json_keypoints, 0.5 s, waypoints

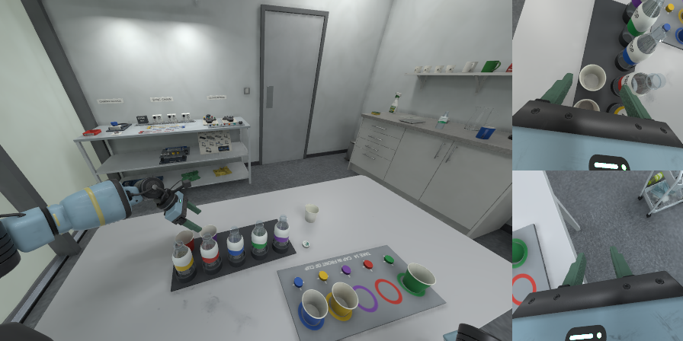R 399 -440 58, 19 -54 -82, -94 -35 1, 44. L 577 362 161, 30 -50 -81, -85 -53 1, 87. Base. Camera 171 23 648, 84 22 -49, 25 -97 0
{"right": {"points": [375.5, -375.1, 156.5, 428.7, -428.6, 57.8, 368.3, -451.0, 58.4]}, "left": {"points": [540.2, 421.3, 258.4, 531.3, 333.3, 161.3, 621.8, 389.7, 160.5]}, "base": [0.0, 0.0, 0.000]}

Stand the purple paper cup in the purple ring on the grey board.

{"right": {"points": [376.0, -376.3, 156.6, 428.9, -429.6, 57.7, 368.6, -452.0, 58.4]}, "left": {"points": [542.0, 431.4, 214.1, 532.8, 344.0, 116.5, 623.7, 399.8, 116.3]}, "base": [-0.1, -0.1, 0.000]}
